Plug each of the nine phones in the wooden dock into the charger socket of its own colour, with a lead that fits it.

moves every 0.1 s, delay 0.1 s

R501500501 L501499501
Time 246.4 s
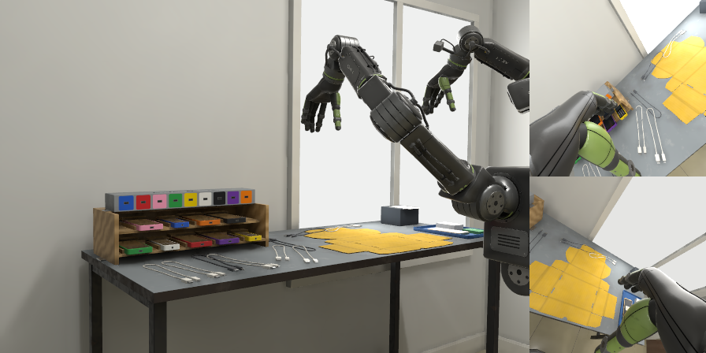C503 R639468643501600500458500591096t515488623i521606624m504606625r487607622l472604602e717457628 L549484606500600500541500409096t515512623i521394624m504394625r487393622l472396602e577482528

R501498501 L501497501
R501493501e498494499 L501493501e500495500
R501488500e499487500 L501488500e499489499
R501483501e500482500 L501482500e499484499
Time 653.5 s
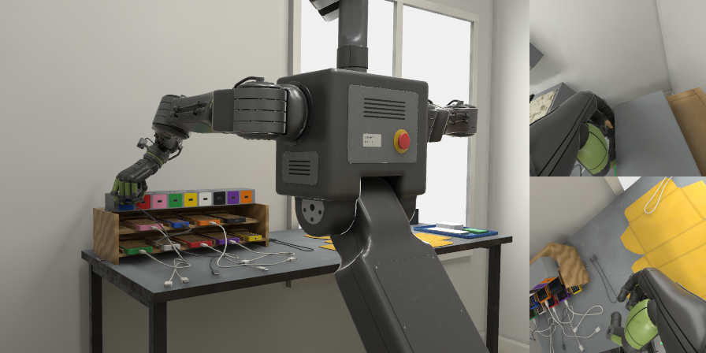C503 R568511666428541444494576564008t517531607i518564608m507543574r490540566l478539559e642479610 L409540605486599507565503576003t510465606i518440610m506454562r490457556l478458550e452483548

L499500498501507501500
L499500497501509500500
L499500497500508499500t508482490i505523484
L500499497500505500500t502493497i501509496
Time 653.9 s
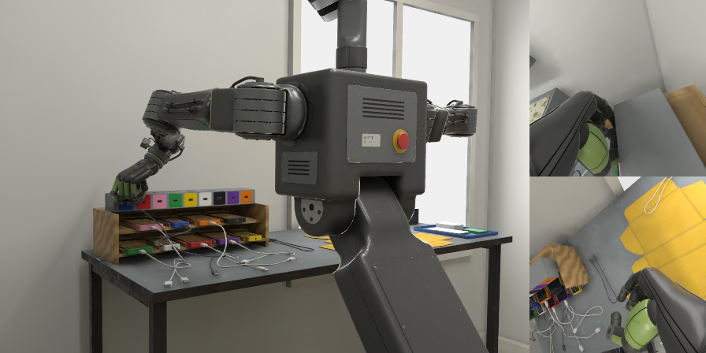C503 R568511667428541444494577564008t517531607i518564608m507543574r490540566l478539559e642479610 L409540604486599510572503569003t511466606i518440610m506454562r490457556l478458550e446479543

Lt499501500i500499500
L500500498t499503500i500496500
Lt499505501i500494500
Lt502509501i499491498m500501505r500502503l500501503
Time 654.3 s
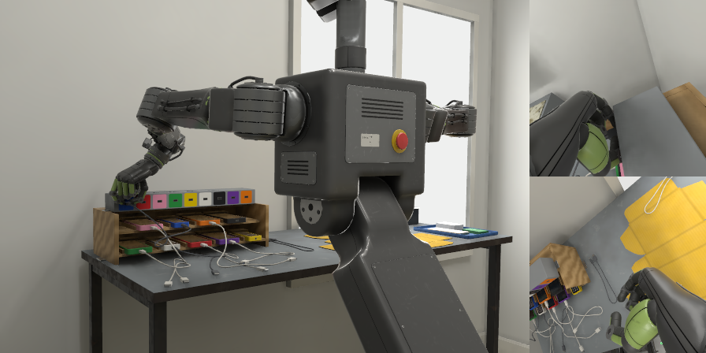C503 R568511667428541444494577564008t517531607i518564608m507543574r490540566l478539559e642479610 L409540604486598510574504567007t511468607i518438610m506454562r490457556l478458550e445479542

Lt505506500i499495498m500501506r500501503
Lt505502499i499498498m500500506r500502506l501502506
Lt504498499i500501499m500500506r500501504l500501503
L501498496m500501505
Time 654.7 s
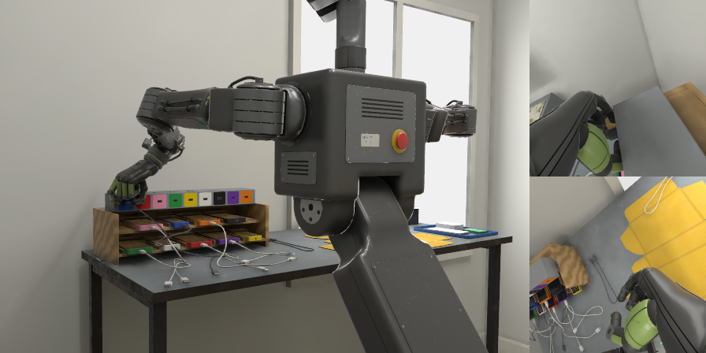C503 R568511666429541444494577564008t517531607i518564608m507543574r490540566l478539559e642479610 L409540604486599510574504567016t515475607i517432608m506455568r490458560l478460554e445479542

L503499493500501500500t502499500i500501500m500501504r500500502l500500502
L507500487500503500500
L510500482500503500500r500500502
L508499486m500500501r500500502l500500502
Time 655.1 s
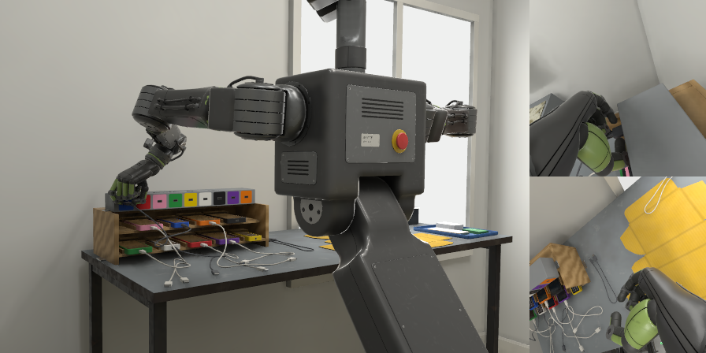C503 R568511667428541444494577564008t517531607i518564608m507543574r490540566l478539559e642479610 L411540601486598510576504565013t517473607i517433608m506456573r490459563l478460557e442477538

hold
L500499499500500499500
Lr500501501l501500501
L501499498
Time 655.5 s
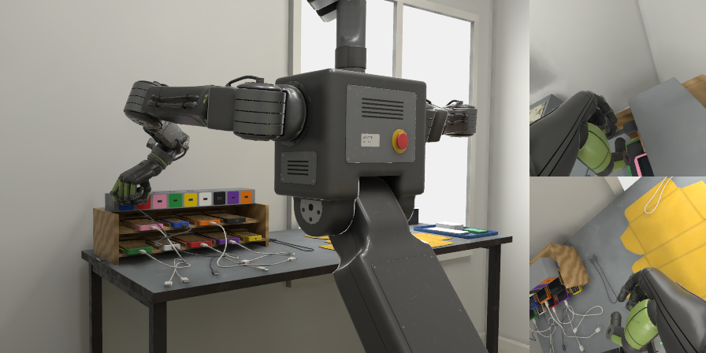C503 R568511667428541444494577564008t517531607i518564608m507543574r490540566l478539559e642479610 L413540598487599511577503564013t517473607i517433608m506457574r490459565l478460559e440476535

L505492492
L510485485
L516484478501501500500
L524487477
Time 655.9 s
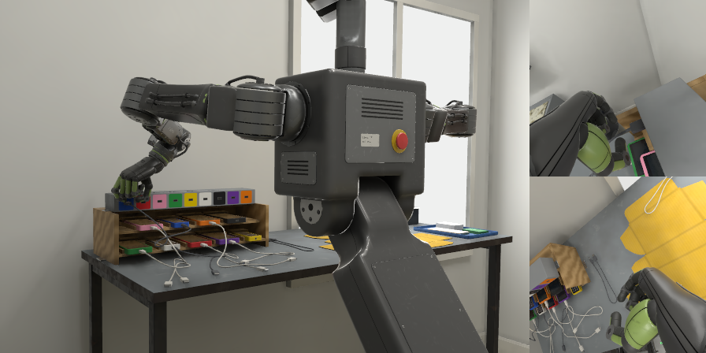C503 R568511666429541444494577564008t517531607i518564608m507543574r490540566l478539559e642479610 L416536594487599511577503564013t517473607i517433608m506457574r490460566l479461560e436472530

L538493488501503500500e502484498
L552500500502505500500e512485513
L560508506502505501500e517492521
L561514507502505500500t500498500i500501500e522495527
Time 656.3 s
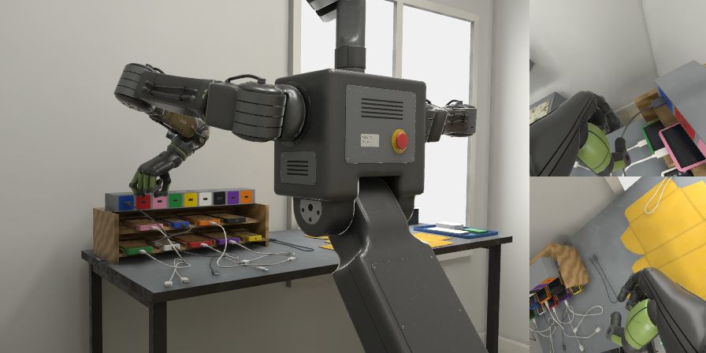C503 R568511666428541444494577564008t517531607i518564608m507543574r490540566l478539559e642479610 L435535591487598514580502560013t517473607i517433608m506457574r490460566l479461560e440467533

L560517506502506500500t501493497i501507497m500500499r500500499l500500499e523500527
L556516505503506500500t500497500i500503500m499500500r499500500l500501500e523508527
L548514504502505499500t501491496i502509496m500500499r500500499l500500499e521509523
L539510503502504499500t500501501i500499501m500500501r500500501l500500501
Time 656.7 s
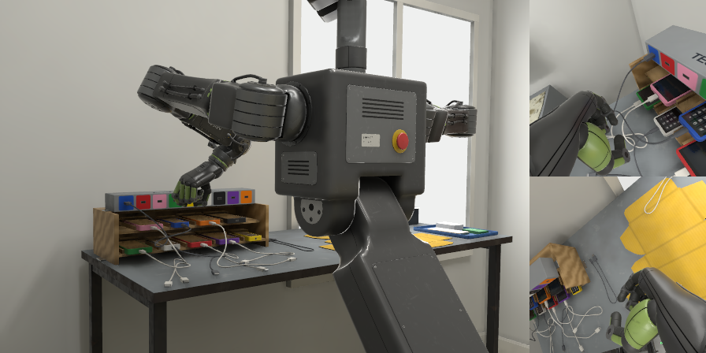C503 R568511667429541444494577564008t517531607i518564608m507543574r490540566l478539559e642479610 L461542594487597519585501553007t518468605i518437607m506457574r490460566l479461560e449468544

L532509502502503500500t500495498i501507497m500500499r500500499l500500499
L525507502501502500500t500505502i499496502m500500501r500500501l500500501
L514503501
L504500499
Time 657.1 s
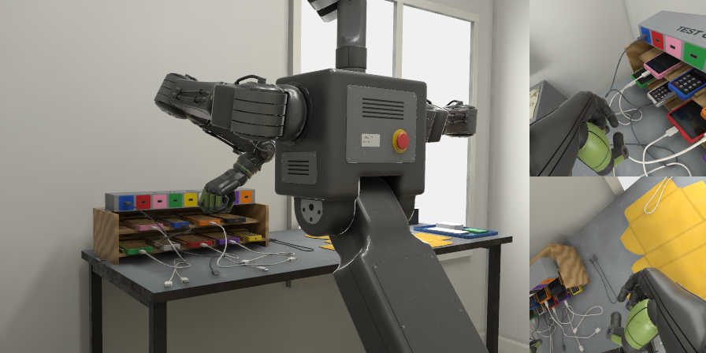C503 R568511666428541444494577564008t517531607i518564608m507543574r490540566l478539559e642479610 L473546596488597521587501550001t518465604i519441605m506457573r490460565l479461559e455470549

hold
Ll500500499
hold
B500496500
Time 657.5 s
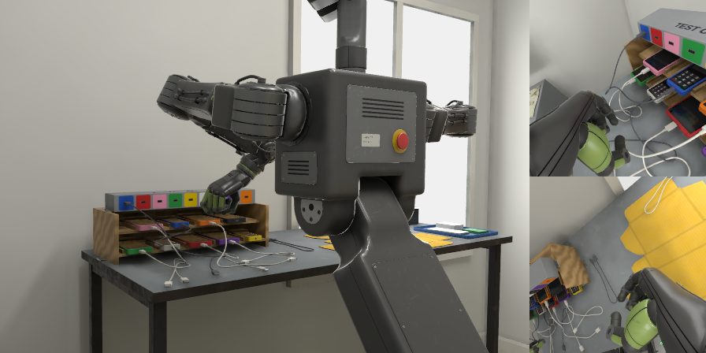C503 R568511666429541444494577564008t517531607i518564608m507543574r490540566l478539559e642479610 L474546596488597521587500550008t518470606i518436607m506457574r490460566l478461560e455471549

B500488500
B500479499
B500470499
B500463499
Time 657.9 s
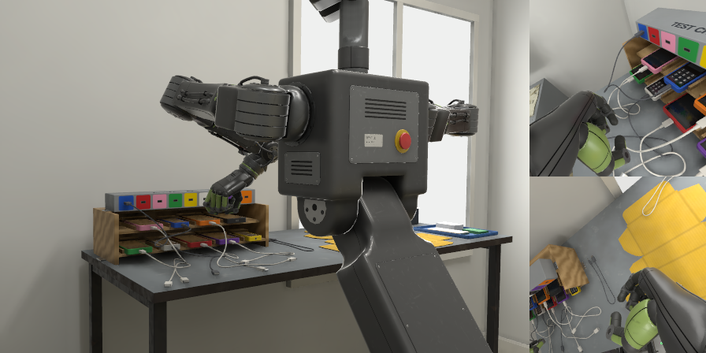C503 R571511669429542444494576564008t517531607i518564608m507543574r490540566l478539559e646479613 L477546598488597521587500550008t518470606i518436607m506457574r490460566l478461559e459471552

B500458499
B500453499
B500449499
B500447498
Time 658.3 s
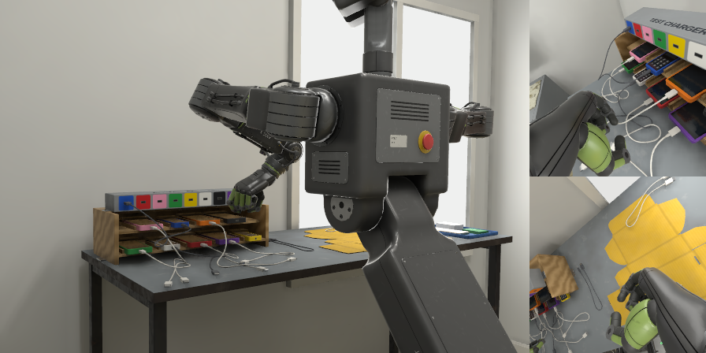C503 R587511680428541444494577564008t517531607i518564608m507543574r490540566l478539559e661479623 L493546610488597521587500549008t518470606i518436607m506457574r490460566l478461559e474471563

B500446498
B500447499
B500449499
B500452499
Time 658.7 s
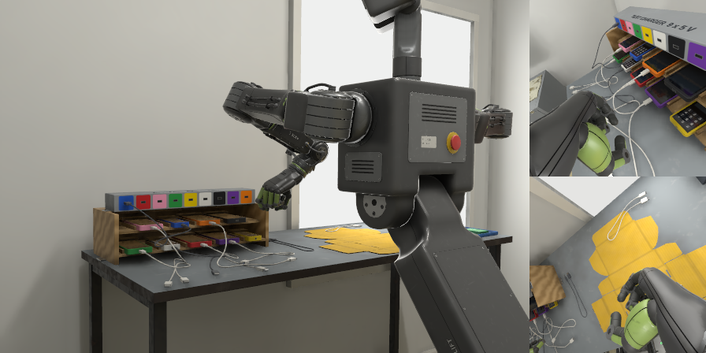C503 R608511694428541444494577564008t517531607i518564608m507543574r490540566l478539559e681479636 L513546624488597521587500549008t518470606i518436607m506457574r490460566l478461559e494471577

B500456499
B500462499
B500469499
B500477499
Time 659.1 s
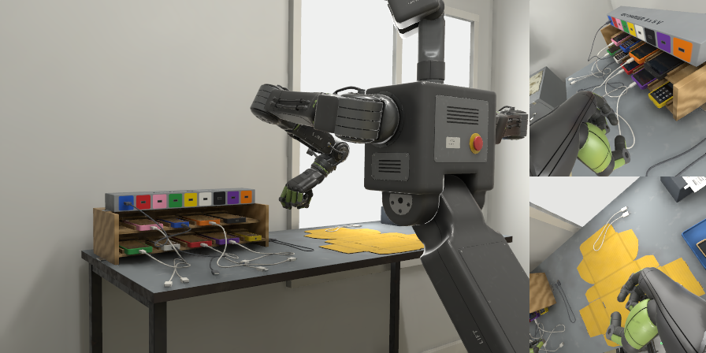C503 R624511705428541444495577564008t517531607i518564608m507543574r490540566l478539559e698479647 L530546635488597521587500549008t518470606i518436607m506457574r490460566l478461559e510471589

B500485499
B500493500
hold
hold
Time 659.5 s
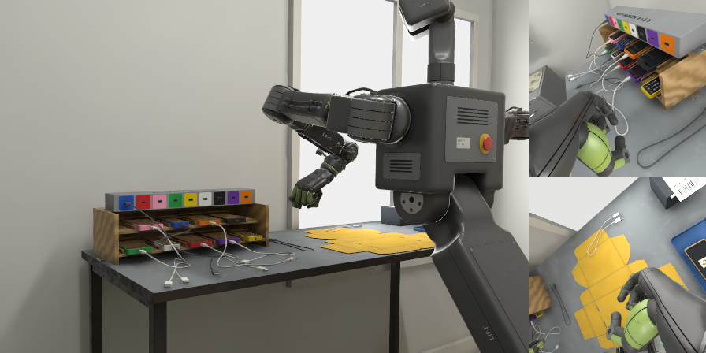C503 R631511709428541445495577564008t517531607i518564608m507543574r490540566l478539559e704479651 L536546640488597521587500548008t518470606i518436607m506457574r490460566l478461559e516471593

hold
hold
hold
hold
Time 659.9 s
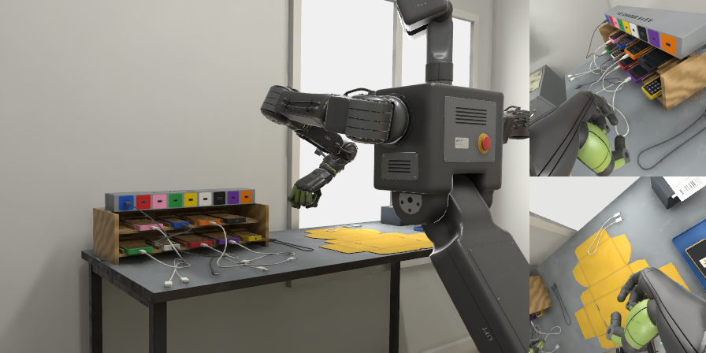C503 R630511709428541445495577564008t517531607i518564608m507543574r490540566l478539559e704479651 L535546639488597521587500549008t518470606i518436607m506457574r490460566l478461559e516471593

hold
hold
hold
L500510499
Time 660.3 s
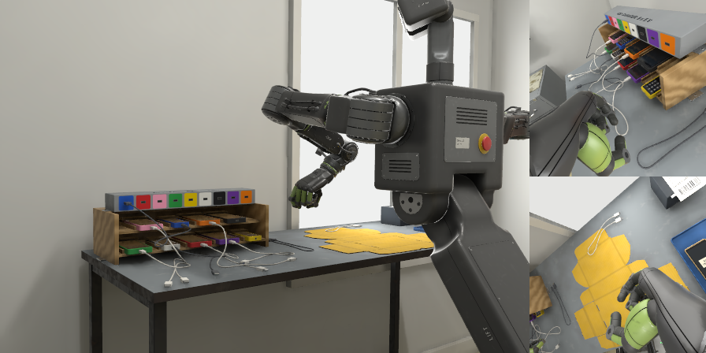C503 R630511709428541445495577564008t517531607i518564608m507543574r490540566l478539559e704479651 L535546640488597521587500548008t518470606i518436607m506457574r490460566l478461559e516471593

L501522500
L502531500
L502535500
L502534500
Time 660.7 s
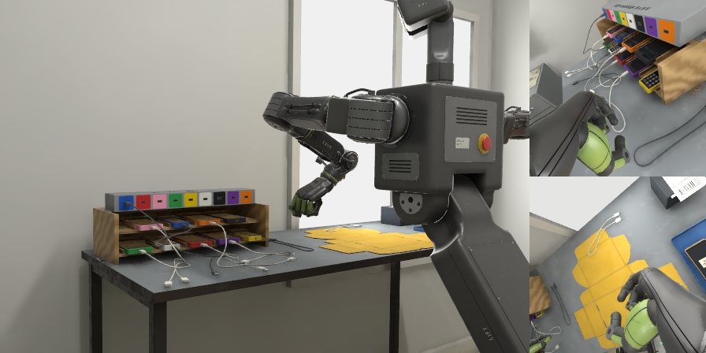C503 R630511709428541445495577564008t517531607i518564608m507543574r490540566l478539559e704479651 L536557640488597521587500549008t518470606i518436607m506457574r490460566l478461559e518479596

L502529500
L501524499
L501518499501501500500
L500509499
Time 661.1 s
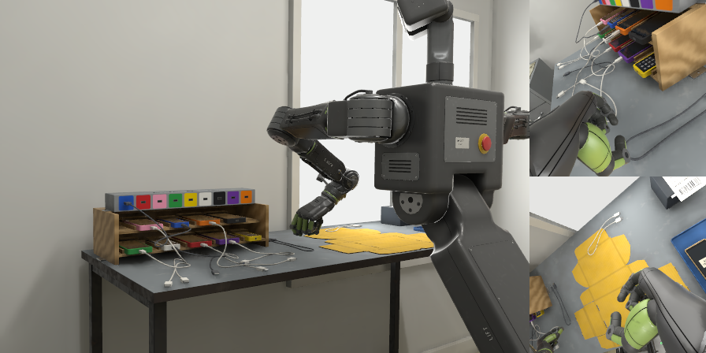C503 R630511709428541445495577564008t517531607i518564608m507543574r490540566l478539559e704479651 L537570641488597521587500549008t518470606i518436607m506457574r490460566l478461559e520486597

hold
hold
hold
L496504505
L493509511e502513500
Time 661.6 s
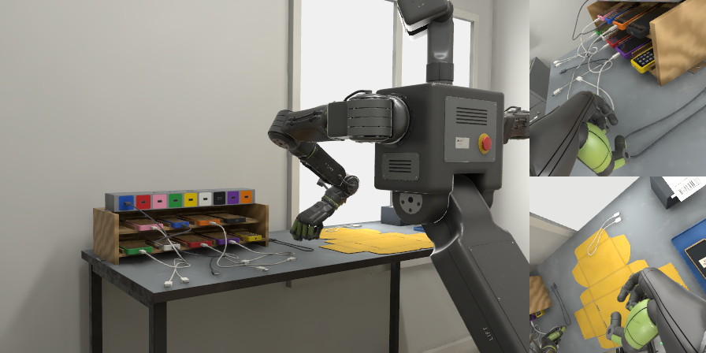C503 R630511709428541445495577564008t517531607i518564608m507543574r490540566l478539559e704479651 L537571641488597521588500548008t518470606i518436607m506457574r490460566l478461559e521487597

L494511510e503519500
L495512507e502517499
L496510504e503513500
L499508501e502512499
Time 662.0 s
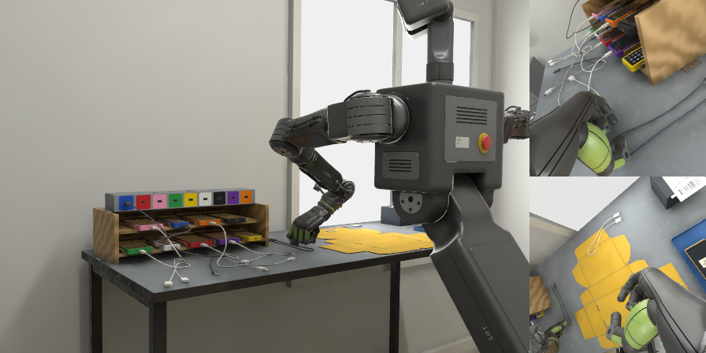C503 R630511709428541445495577564008t517531607i518564608m507543574r490540566l478539559e704479651 L534576645488597521588500548008t518470606i518436607m506457574r490460566l478461559e521493597

L500505500e502512499
L500506498e501510499
Le500505499
hold
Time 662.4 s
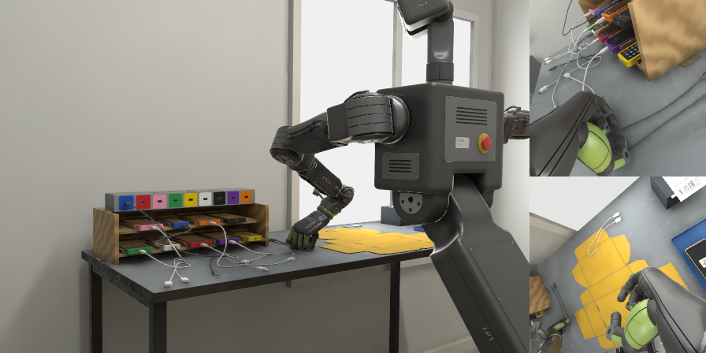C503 R630511709428541445495577564008t517531607i518564608m507543574r490540566l478539559e704479651 L534580646488597521588500548008t518470606i518436607m506457574r490460566l478461559e522498596

Lt499500501
hold
Lt499496501i500504500
Lt499495500
L499501498t500496500i501505500
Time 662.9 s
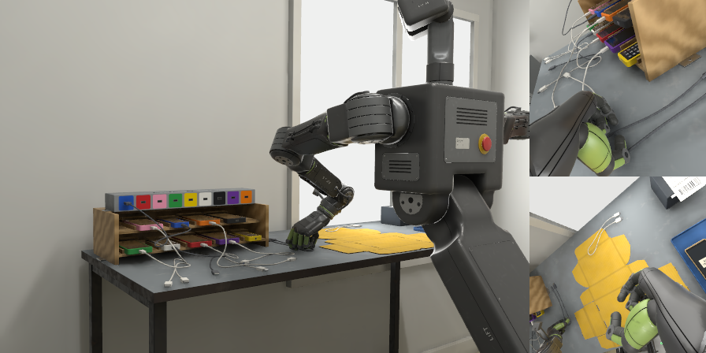C503 R630511709428541445495577564008t517531607i518564608m507543574r490540566l478539559e704479651 L534580646488597522588500548008t518469606i518437608m506457574r490460566l478461559e521498596

Lt500497500i501505500
Li501505500
Lt500498500i500505500
Lt500503500i500505500
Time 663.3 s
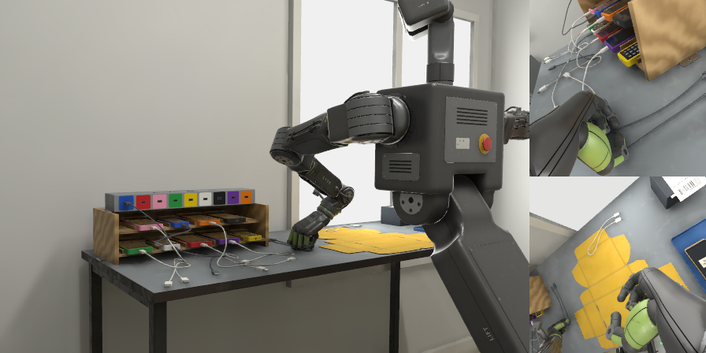C503 R630511709428541445495577564008t517531607i518564608m507543574r490540566l478539559e704479651 L534580646488597522588500548000t518466606i519443608m506457574r490460566l478461559e521498596

Li500505500
Li501504500
Li501504499
Li500502500
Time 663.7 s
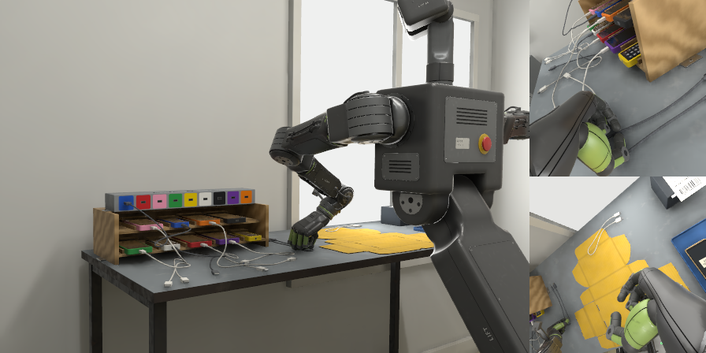C503 R630511709428541445495577564008t517531607i518564608m507543574r490540566l478539559e704479651 L533580646488597521588500548000t518467606i519448608m506457574r490460566l478461559e521498596

Lt500497500i500502499m500500499r500500499
Lt500494499i500504497m500500497r500500497l501500497
Lt500492498i501506496
Lt500493497i501506496m500500497r500500497
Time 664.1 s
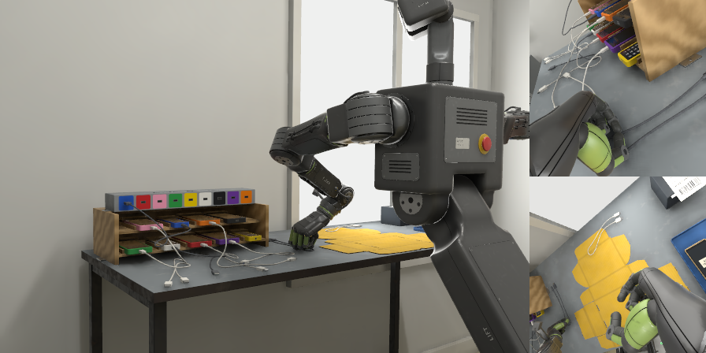C503 R630511709428541445495577564008t517531607i518564608m507543574r490540566l478539559e704479651 L534580646488597521588500548000t518465605i520451606m506457573r490460565l479461559e521498596

L499497498t500492497i501507496m500500497r500500497l501500498
L499493498m500500497r500500497l501500498
L502489496t500493497m500500497r500500497l500500498
L505489492t500495498i500505497m500500497r500500497l500500498
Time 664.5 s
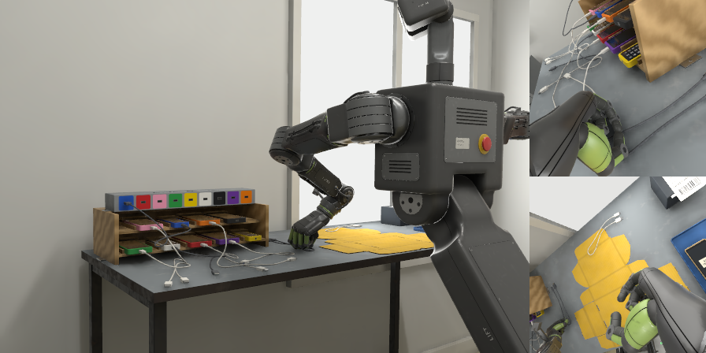C503 R630511709428541445495577564008t517531607i518564608m507543574r490540566l478539559e704479651 L534578646488597521588500548000t518464606i520452607m506457569r491460561l479461555e520497596

L509493486t500496499i500504498m500500497l500499498
L512496481r500499498
L513498479i500504497m500499498l500499499
L513499478m500499499r499498500
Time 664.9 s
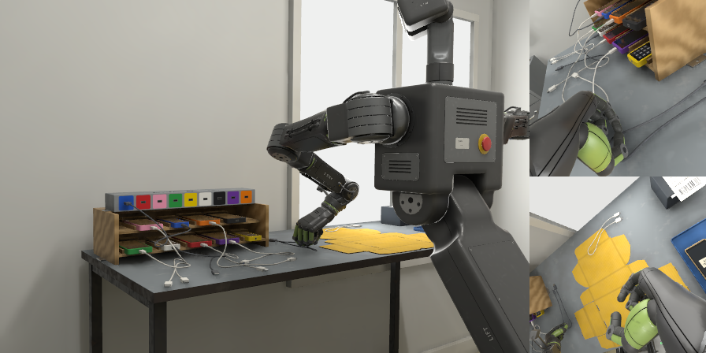C503 R630511709428541445495577564008t517531607i518564608m507543574r490540566l478539559e704479651 L537576640488597521588500548000t518464607i520451608m506457566r491460558l479460553e519496595

L513500478m500499500r499498500
L513500478t500496498
L514499478
L514499478
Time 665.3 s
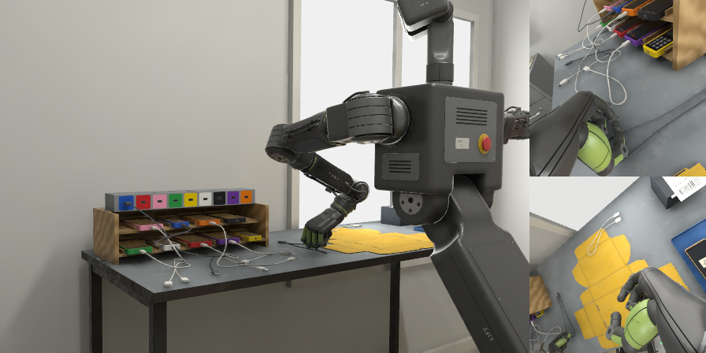C503 R630511709428541445495577564008t517531607i518564608m507543574r490540566l478539559e704479651 L544576630488597521588500548000t518464607i520451608m506455565r490458558l479459552e518497595

L514499479
L513500479
L510502483
L506504489
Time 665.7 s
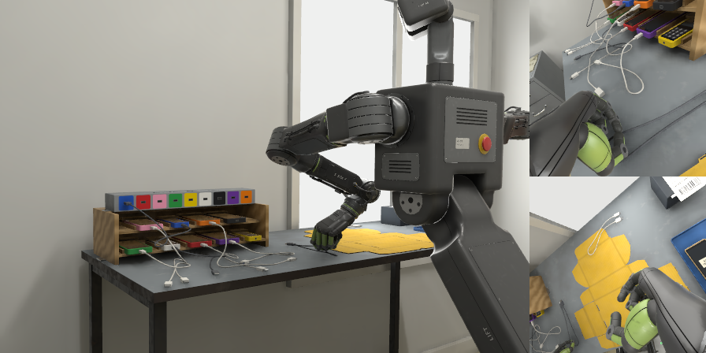C503 R630511709428541445495577564008t517531607i518564608m507543574r490540566l478539559e704479651 L549576622488597521588500548000t518464607i520451608m506455565r490458558l479459552e519498595

L503505494
L501505497
L500503499
L500501499
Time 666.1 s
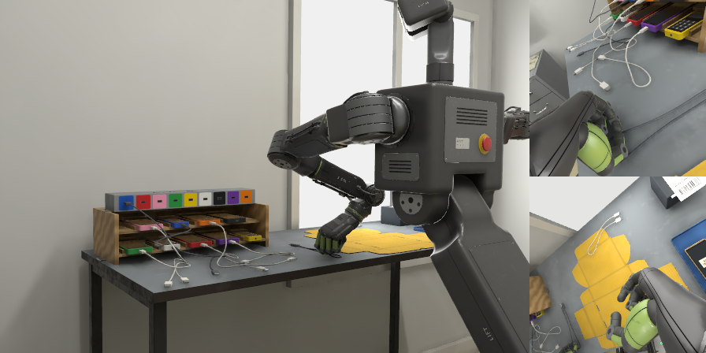C503 R630511709428541445495577564008t517531607i518564608m507543574r490540566l478539559e704479651 L551578619488597521588501548000t518464607i520451608m506455565r490458558l479459552e520501595

hold
hold
hold
hold
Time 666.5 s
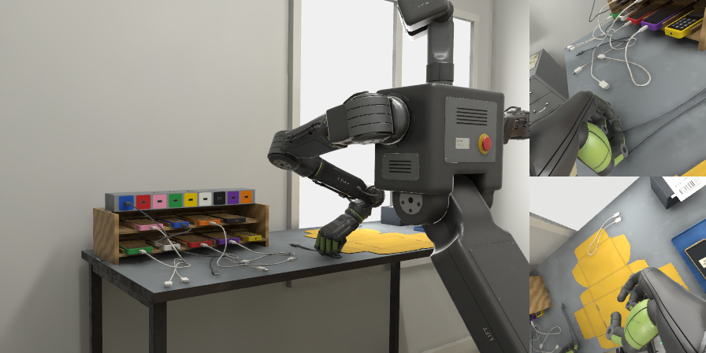C503 R630511709428541445495577564008t517531607i518564608m507543574r490540566l478539559e704479651 L551579619488597521588501548000t518464606i520451608m506455565r490458558l479459552e520501595

Lt500497499i500502498m500500501r500500501l500500501
Lt500502499i499493499m500501504r500500502l500500503
Lt499507500i497485500m500501508r500503504l500501503
Lt499509502i497484501m500501508r500502506l500501506
